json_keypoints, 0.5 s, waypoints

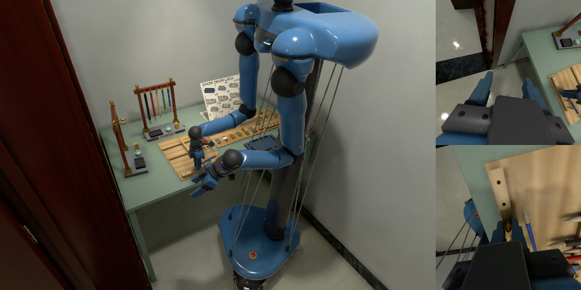R 359 -139 855, 0 0 -100, 27 -96 0, 16. L 420 222 1063, 62 -23 -75, -23 -97 11, 62. Base. Camera 490 962 1851, -17 -77 -61, -97 23 -1
{"right": {"points": [359.3, -139.0, 975.2, 354.4, -121.5, 855.1, 364.4, -156.6, 855.2]}, "left": {"points": [345.7, 249.6, 1153.0, 411.2, 182.1, 1068.0, 429.8, 261.2, 1058.9]}, "base": [0.0, 0.0, 0.000]}

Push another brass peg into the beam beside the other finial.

{"right": {"points": [357.5, -138.8, 980.9, 356.8, -129.2, 860.9, 362.2, -148.8, 861.0]}, "left": {"points": [346.7, 249.5, 1154.2, 411.8, 182.8, 1068.5, 430.3, 261.5, 1059.7]}, "base": [0.0, 0.1, 0.000]}
